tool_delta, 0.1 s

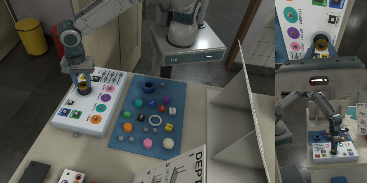R -213 571 575, 0 100 0, -100 1 2, 40. Camera 645, 1 73 68, 100 -1 0

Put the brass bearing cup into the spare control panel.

R501499505500500500490
